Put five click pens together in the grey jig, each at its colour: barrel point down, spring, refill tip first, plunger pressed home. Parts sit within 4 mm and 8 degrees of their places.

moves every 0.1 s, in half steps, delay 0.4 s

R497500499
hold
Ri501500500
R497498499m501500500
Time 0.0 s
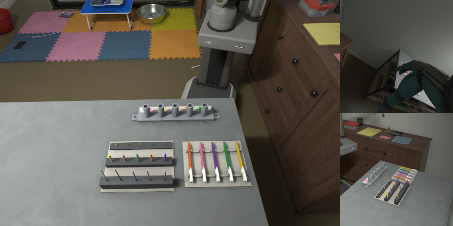C552 R619571423500600500470500404081t513490603i520589604m505590605e574542507

Ri502500500m502500500
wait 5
R497494499
R497480499e500482500
R497466499e500466500
R497460499e498456501
R497470499e498468501
hold
hold
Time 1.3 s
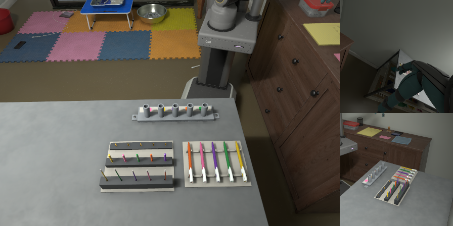C552 R619569423500600500470500404081t513490603i520589604m505590605e574541507

hold
hold
B504497502
R497500499 B511493506
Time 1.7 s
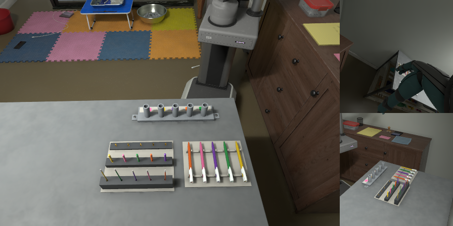C552 R619565423500600500470500404081t513490603i520589604m505590605e573535507

B520487511
B528482515
B536477519
B543473523
B548469526
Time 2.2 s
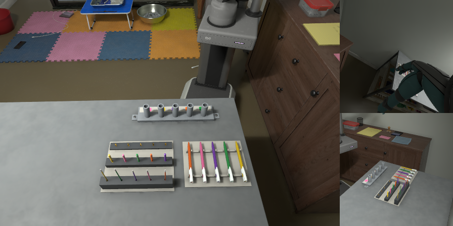C552 R618565422500600500472500404081t513490603i520589604m505590605e572535505

B552466528
B555465530
B557464531
B558464531
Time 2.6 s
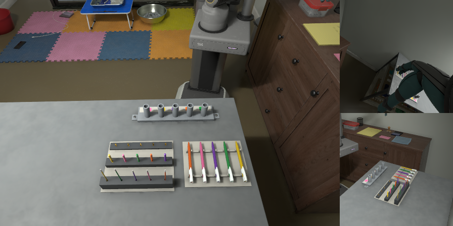C552 R609565412500600500478500403081t513490603i520589604m505590605e560535494

B557464531
B554466529
B550469527
B544472524
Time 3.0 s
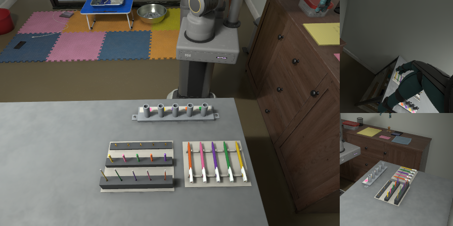C552 R598565397500600500486500401081t513490603i520589604m505590605e542535474

B538475521
B531479517
B524485513
B515490508
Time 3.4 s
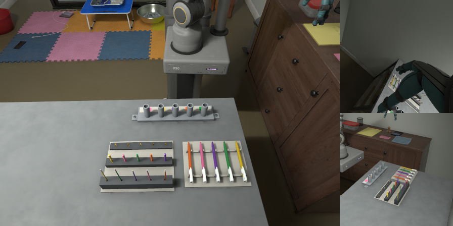C552 R589565381500600500495500400081t513490603i520589604m505590605e526535453

B507496504
hold
hold
hold
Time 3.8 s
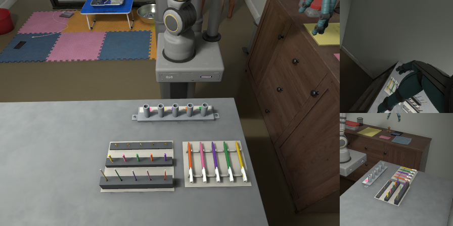C552 R585565373500600500500500400081t513490603i520589604m505590605e517535440

hold
hold
hold
E502506
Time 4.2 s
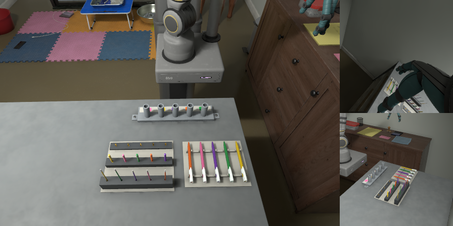C552 R585565372500600500500500400081t513490603i520589604m505590605e517535439

E507526
E513548
E516558
E513546
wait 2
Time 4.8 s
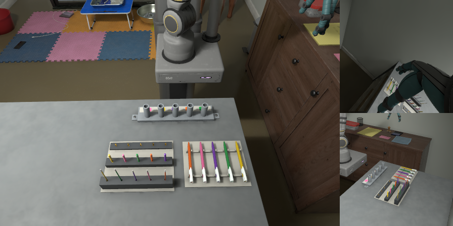C552 R585565372500600500500500400081t513490603i520589604m505590605e517535439

hold
hold
hold
hold
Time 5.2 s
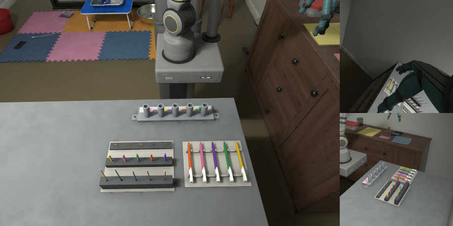C552 R585565372500600500500500400081t513490603i520589604m505590605e517535439

R488508490500494500500t500501500i500496501m500498500
R479520479500486500500t500507501i500490501m500493500
R462534463500474500500t500511501i500486501m500488500
R451546453500466500500t500515501i500488500m500488500
R441554444500460500500t500513500i500489500m500488500
R439558442500458498500t500512500i500489500m500488500
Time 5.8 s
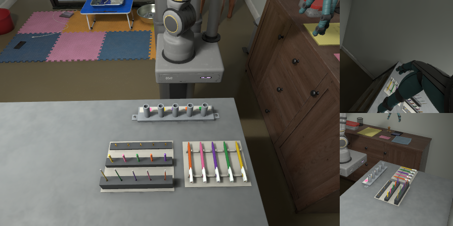C552 R584566372500600500502500400081t513490603i520587605m505589605e515535439

R439558440500458498500t500512500i500488500m500488500
R439560440500458500500t500513500i500489500m500488500
R441558440500456500500t500511500i500492500m500488500
R439560440500456500500t500509500i500494500m500495500
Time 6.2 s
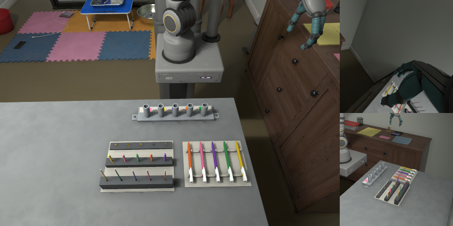C552 R577573365499600500520500402058t513504605i520573605m505576605e511534442

R439558440500456500500t500503500i500496500m500495500
R439558440500456500500t500503500m500496500
R441558442500456500500t501508498i500494499m500494499
R441560442498456500500t500502500i500499500m500498500
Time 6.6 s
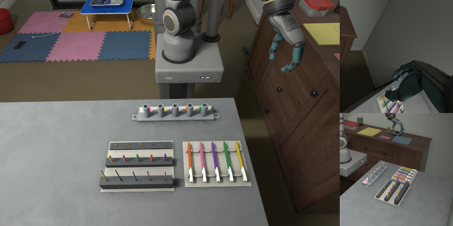C552 R566584354500600500545500411031t513518605i520560606m505562605e509534441

R441560442498456500500
R439562440498456498500
R438566438500456498500
R436572437500456500500
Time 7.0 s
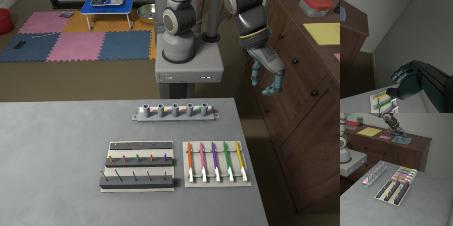C552 R556595344500600501568501426020t513523604i520556605m505556605e512535434

R436580437500458500500
R434584437500460500500
R436588437500462498500
R437588441498464500500
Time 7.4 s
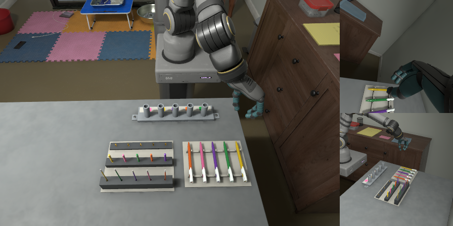C552 R545606333500600500585500447019t513524605i520555606m505556605e516540419

R444582448498462500500
R453572456498462500500
R465556467500466500500
R476540477500474500500
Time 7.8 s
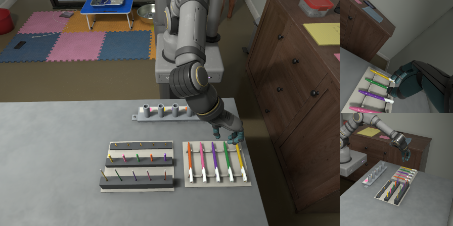C552 R533621321500600501596500471019t513523605i520555606m505556605e514552400

R486522488500484500500
hold
hold
hold
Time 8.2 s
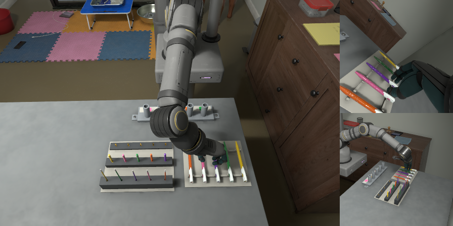C552 R524635313500600501600500494019t513523605i520555606m505556605e509569386

hold
hold
hold
R500498500
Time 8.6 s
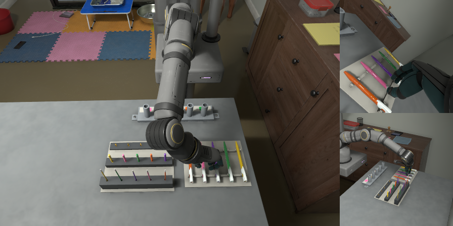C552 R523638311500600501600500501019t513523605i520555606m505556605e507575384

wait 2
R498508500t500503499i500498499m500498499
R498520500t501511497i499494498m500495498
R498530502t500504499i500498499m500498499
R500532502t501511497i499494499m500495499
R500530502t502517493i499491498m500492497
R498528500t502519492i499490497m499490496
